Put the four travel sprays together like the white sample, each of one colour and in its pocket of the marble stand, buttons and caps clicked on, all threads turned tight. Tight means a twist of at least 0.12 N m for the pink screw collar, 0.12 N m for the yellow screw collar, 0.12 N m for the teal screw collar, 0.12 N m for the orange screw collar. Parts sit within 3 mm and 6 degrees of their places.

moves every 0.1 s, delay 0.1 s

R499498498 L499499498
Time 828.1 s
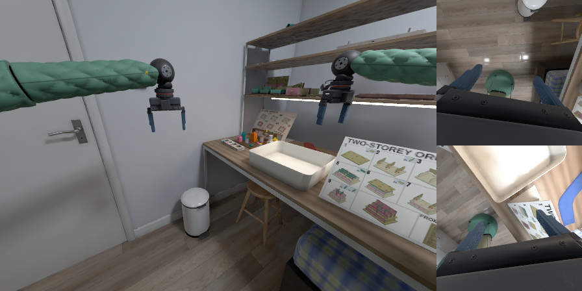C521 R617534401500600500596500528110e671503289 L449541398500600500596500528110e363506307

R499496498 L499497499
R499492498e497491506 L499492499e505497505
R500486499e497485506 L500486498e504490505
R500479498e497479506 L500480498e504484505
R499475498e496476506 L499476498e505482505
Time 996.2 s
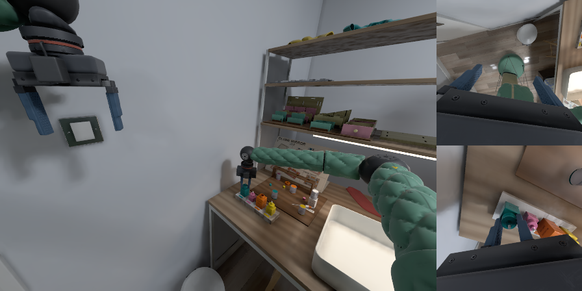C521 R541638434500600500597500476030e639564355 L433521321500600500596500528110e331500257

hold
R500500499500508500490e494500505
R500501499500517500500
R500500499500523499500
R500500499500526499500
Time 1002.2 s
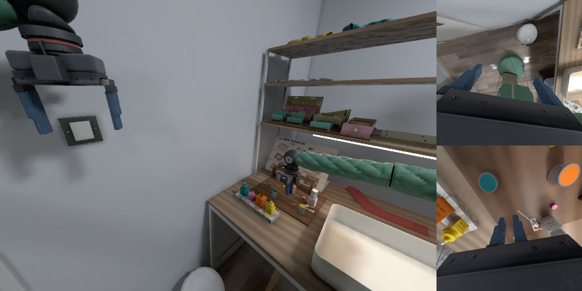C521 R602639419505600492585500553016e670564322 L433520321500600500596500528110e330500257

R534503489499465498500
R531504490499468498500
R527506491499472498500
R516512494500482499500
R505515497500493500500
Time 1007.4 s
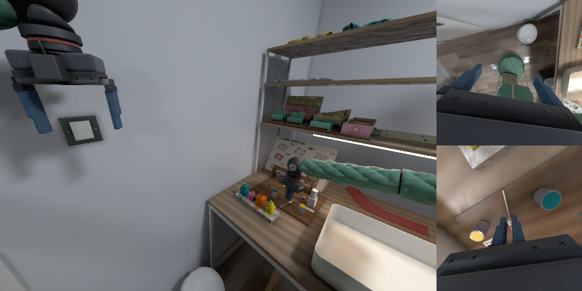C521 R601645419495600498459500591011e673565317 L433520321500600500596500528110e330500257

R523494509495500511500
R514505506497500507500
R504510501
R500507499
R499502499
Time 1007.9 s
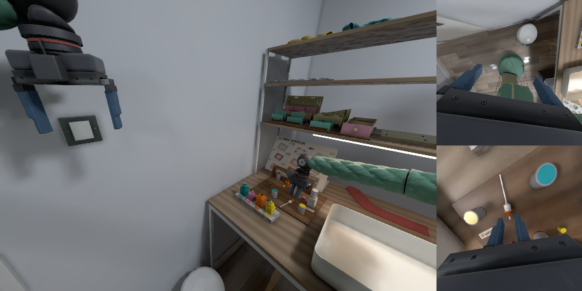C521 R609646422483598492459500591023e674566315 L433520321500600500596500528110e330500257

hold
hold
hold
hold
R499506498
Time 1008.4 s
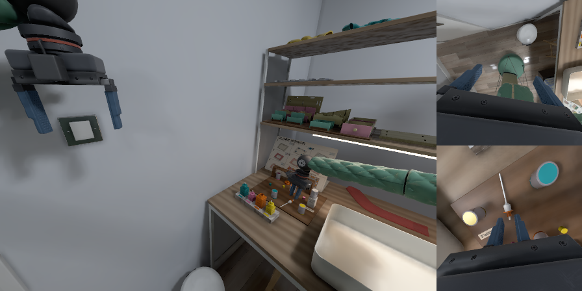C521 R609646422483598492459500591023e674566315 L433520321500600500596500528110e330500257

R498513498
R499516498
R499512499
R499507499
hold
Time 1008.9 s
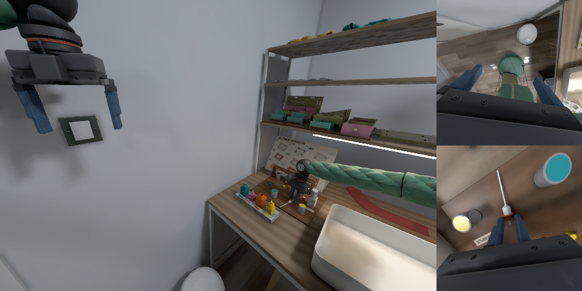C521 R609653422483598492459500591023e673567316 L433520321500600500596500528110e330500257

hold
R500497499500499500483
Re496498507
R499498499500500500500
hold
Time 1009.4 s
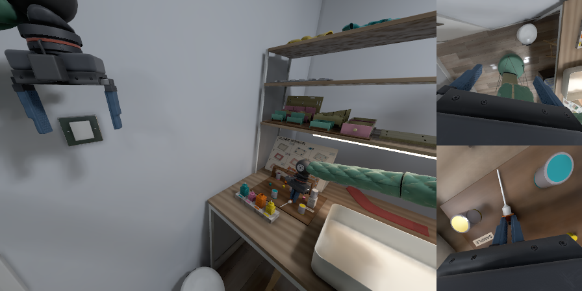C521 R609654422483598492458500591009e673567316 L433520321500600500596500528110e330500257

hold
R500498499500500500496
hold
hold
R500485499
R498472498501499498500
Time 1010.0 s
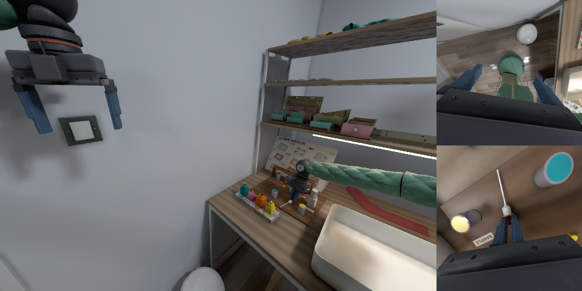C521 R609653422483598492459500591009e673567317 L433520321500600500596500528110e330500257

R488463495506492491500
R477462492510484482500
R472463492514480477500
R469465492517478476500
R468468493519478478500e493493510
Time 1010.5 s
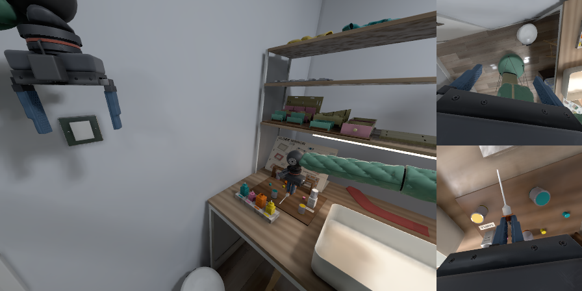C521 R600635420509599508438499579009e673564317 L433520321500600500596500528110e330500257

R468469493520479480500e494493510
R467467494521478482500e495494508
R466467494523478484500
R464466494525478486500
R462465493526478487500
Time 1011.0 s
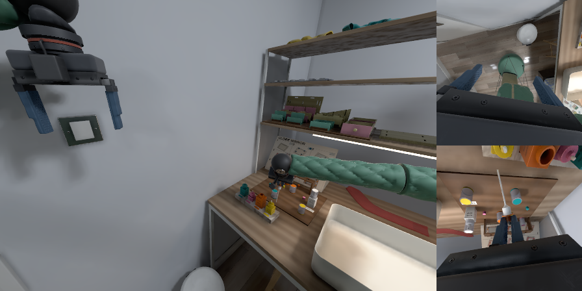C521 R582619417529580553412500548009e672561319 L433520321500600500596500528110e330500258

R461465494527478489500
R461467493528478492500
R462474492528479495500
R466484492525481497500
R479501495515488498500e499505503
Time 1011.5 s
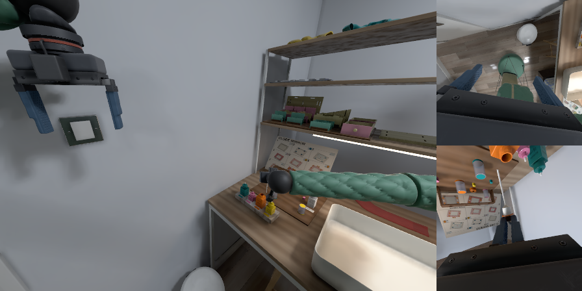C521 R562603413510539591401500511009e673562317 L433520322500600500596500528110e330500258

R493514498e496503506
R499513500501499500500
R500506500
hold
hold
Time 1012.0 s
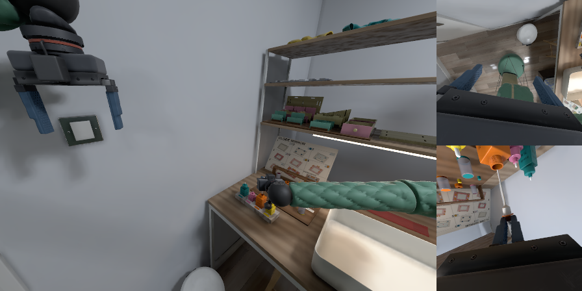C521 R559608413503531595400500503009e673564317 L433520322500600500596500528110e330500258

hold
hold
R499499498501500500500
R499500498
R499503498501500500500
R500508498
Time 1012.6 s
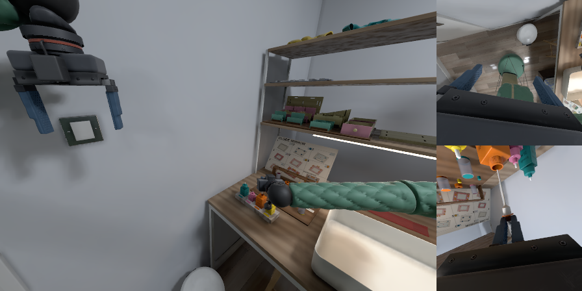C521 R559608412503531595400500503009e673565318 L433520322500600500596500528110e330500258

R500516499
R499523499
R499527499
R499527499
R499523498
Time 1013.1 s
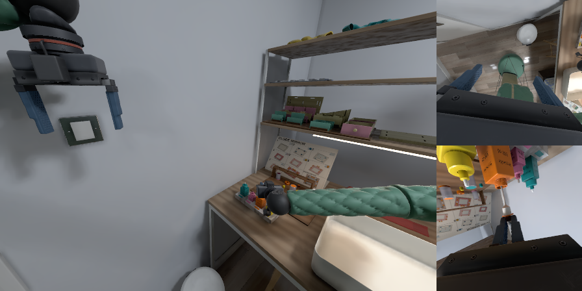C521 R559618412503530595400500503009e672567319 L433520322500600500596500528110e330500258

R499516498e494503509
R500512498e494501508
R500510499
R499506499
hold
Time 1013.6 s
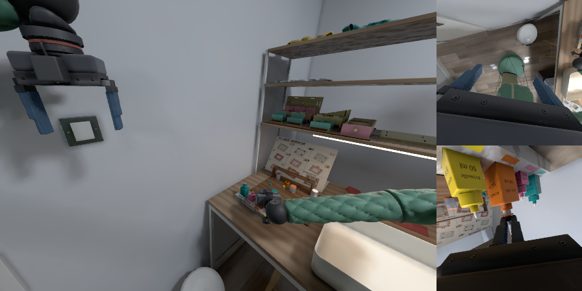C521 R559628412503530595400500503009e670570322 L433520321500600500596500528110e330500258

hold
hold
R500500499
R500502499500500500510
hold
hold
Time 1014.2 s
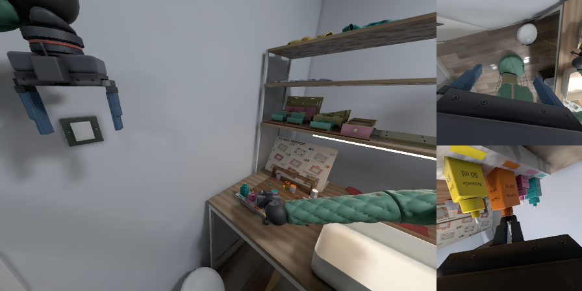C521 R559630412503530595400500503009e670570322 L433520322500600500596500528110e330500258

hold
hold
hold
R499486498
R503476500500502500500
R522480509497509500500
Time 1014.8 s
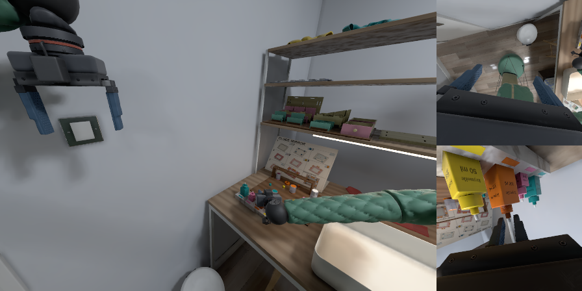C521 R559627412503530595400500504019e670570322 L433520322500600500596500528110e330500258

R542492518494516501527
R555502523493521501500
R557508524492523502500e498496504
R555510527492524503500e494496510
R552509530493524503500e491497515
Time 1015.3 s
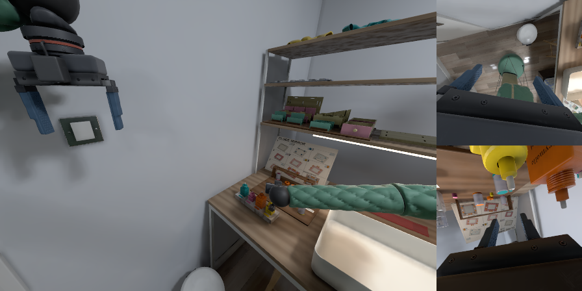C521 R583626423532542585407500535046e672567319 L433520322500600500596500528110e330500258

R546510534493524504500
R542510539493524504500
R534510543493524505500
R530510547494524506500
R525511549495524506500
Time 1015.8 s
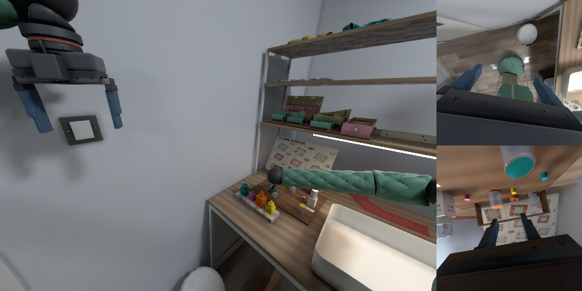C521 R606632444560555558430500572046e665566329 L433520322500600500596500528110e330500258

R521514547496522506500e460505543
R516520538497518505500
R512524527498513504500
R508523515
R506517507500502500500
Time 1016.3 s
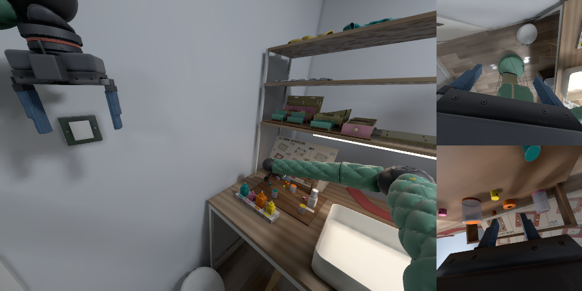C521 R616644464569564532457500590046e649570346 L433520321500600500596500528110e330500257

R504508501
R501502499
R500499499
hold
hold
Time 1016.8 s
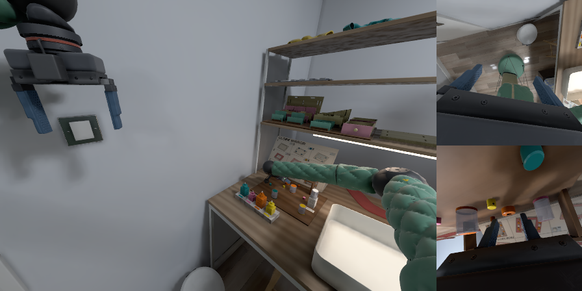C521 R618648466570564532458500591046e647572348 L433520321500600500596500528110e330500257

hold
R505504502
R511509504
R513511505
R512509504
R506505502
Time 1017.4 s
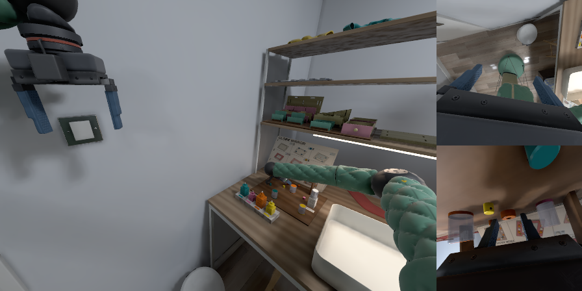C521 R621651467570564532458501591046e646574348 L433520321500600500596500528110e330500257

R502500500
hold
R500497499501500500479
hold
R500498498500500500500
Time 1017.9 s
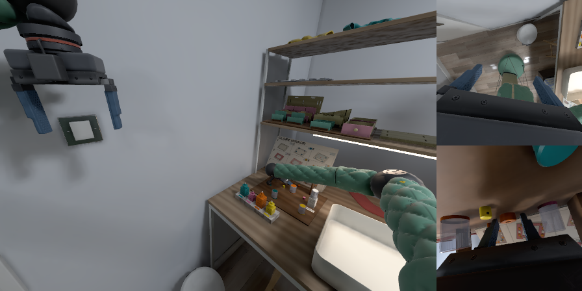C521 R623653468570564532458500591046e646574348 L433520321500600500596500528110e330500257

hold
R499498499
hold
hold
R499498499500500500490
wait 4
R491489495
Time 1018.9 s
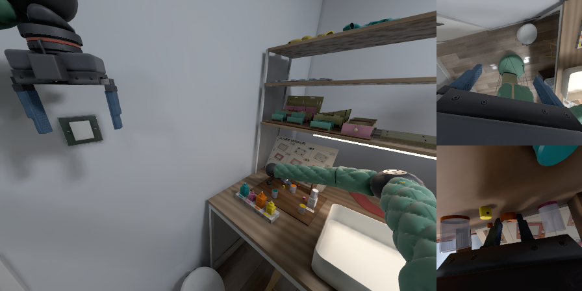C521 R623653468570564532458500591032e646575348 L433520321500600500596500528110e330500257

R481480488500499500500e498493502
R473473477500497500500e505490496
R470473465500493500500e512491490
R475484452500488500500e524494477
R484498444500484500500e530498469
